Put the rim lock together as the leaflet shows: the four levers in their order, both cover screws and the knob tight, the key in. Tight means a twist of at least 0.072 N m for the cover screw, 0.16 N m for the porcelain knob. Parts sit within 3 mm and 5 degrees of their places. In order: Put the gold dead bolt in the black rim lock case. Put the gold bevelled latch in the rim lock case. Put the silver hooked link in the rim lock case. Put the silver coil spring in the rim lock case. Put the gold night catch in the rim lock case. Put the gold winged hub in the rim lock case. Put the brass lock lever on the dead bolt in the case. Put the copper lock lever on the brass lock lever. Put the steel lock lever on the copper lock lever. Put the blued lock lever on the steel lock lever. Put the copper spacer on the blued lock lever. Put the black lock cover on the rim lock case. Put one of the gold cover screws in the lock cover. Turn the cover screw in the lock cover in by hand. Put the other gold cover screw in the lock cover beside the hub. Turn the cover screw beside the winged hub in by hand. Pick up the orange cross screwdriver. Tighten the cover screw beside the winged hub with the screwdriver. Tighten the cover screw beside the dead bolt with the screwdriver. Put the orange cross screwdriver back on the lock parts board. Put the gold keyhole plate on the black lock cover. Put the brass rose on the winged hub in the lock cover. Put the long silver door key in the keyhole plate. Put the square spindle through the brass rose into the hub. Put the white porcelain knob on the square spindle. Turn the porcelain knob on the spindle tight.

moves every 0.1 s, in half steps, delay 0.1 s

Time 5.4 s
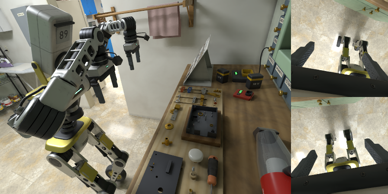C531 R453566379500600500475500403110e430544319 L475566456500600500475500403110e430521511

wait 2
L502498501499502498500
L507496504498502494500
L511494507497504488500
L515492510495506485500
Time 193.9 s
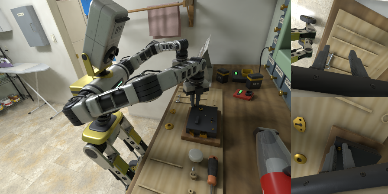C531 R547611405500600500596500528014e493552357 L544604468500600500597500478045e506563528

R500500500499384498500
R500500500500384500500
R500500500500386500500
R500500500500386500500
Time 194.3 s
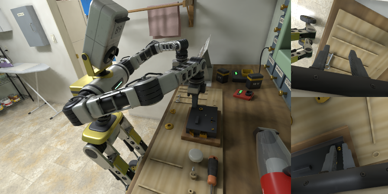C531 R547611405500600500541500591014e494555357 L544604468500600500597500478045e506563528

R499500498500384500500
R500500500500384500500
R500500500500386500500
R500500500500386500500
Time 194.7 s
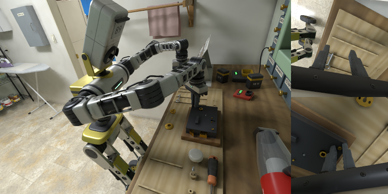C531 R547611405500600500456500590014e494557356 L544604468500600500597500478045e506563528

R500502500500386500500
R500502500500386500500
R500500500500384500500
R500500500500384500500
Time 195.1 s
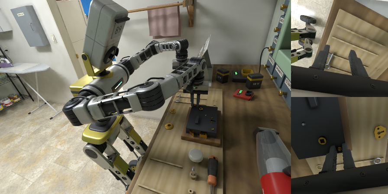C531 R547611405500600500403500526014e495559356 L544604468500600500598500478045e506563528

R500500500500386500500
R500500500501386502500
R500500500500386500500
R501500502500384500500
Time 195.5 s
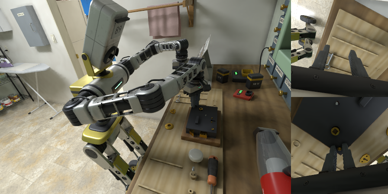C531 R547611405500600500418500443014e495561356 L544604468500600500597500478045e506563528

R500500500500384500500
R500500500500402500486
R500500500500482500500
R500500500500568500500
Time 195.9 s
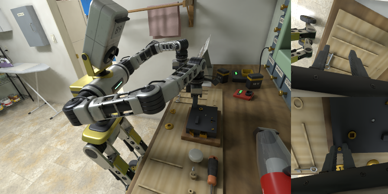C531 R547611405500600500486500401012e495562355 L544604468500600500597500478045e506563528

R500500500500608500500
R500500500500614500500
R500500500500614500500e499488503
R500500500500616500500
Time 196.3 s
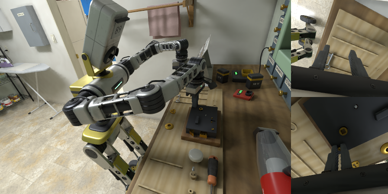C531 R547611405500600500429500430007e495562355 L544604467500600500597500478045e506563528

R501500502500616500500
R501500502500614500500
R501500502500614500500
R501500502500614500500
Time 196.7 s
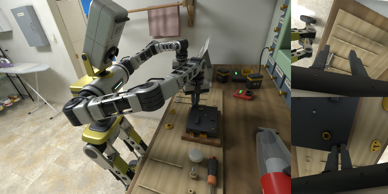C531 R547611405500600500400500499007e495559356 L544604467500600500597500478045e506564527

R501500502500614500500
R503500501500614500500
R503500501500616500500
R503500501499616498500
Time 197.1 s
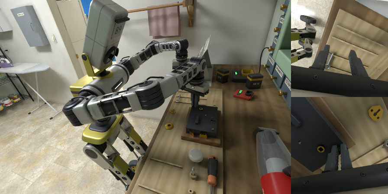C531 R547611405499600500442500582007e494558356 L544604467500600500597500478045e506564528

R503500501499614498500
R503500501499614498500
R502500499499616498500e497482503
R502500499500616500500
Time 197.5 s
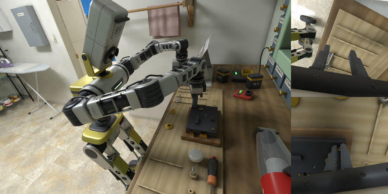C531 R547611405500600500525500597007e494556356 L544604467500600500597500478045e506564528

R502500499500614500500
R502500499500614500500
R502500499500614500500
R502500499500616500500
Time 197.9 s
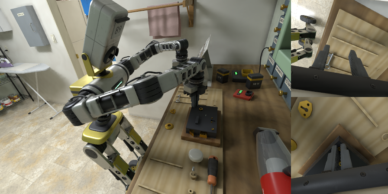C531 R547612405500600500590500543007e493553357 L544604468500600500597500478045e506563528

R502500499498616501500
R502500499498608501515
R502500499500568500507
R500500500500524500500
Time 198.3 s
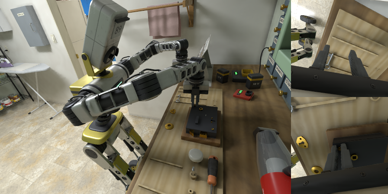C531 R547611405500600500592500461021e493551358 L544604468500600500597500478045e506563528

hold
hold
hold
R499484498
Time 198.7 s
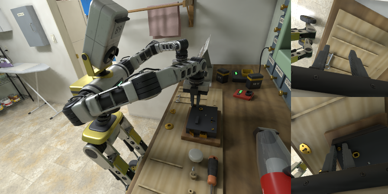C531 R547611405500600500588500452014e493550359 L544604468500600500598500478045e506563528

R499470496500494500500
R499470481502478499500
R499478464504456499500
R497488443506434498500
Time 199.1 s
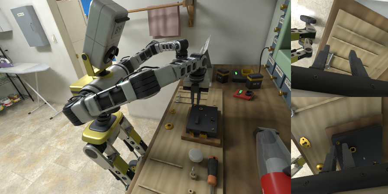C531 R547606402500600501593500462014e492548357 L544604468500600500598500478045e506563528

R495496431506416500529
R492502424507408502500
R492502424507406502500
R494500423507406502500
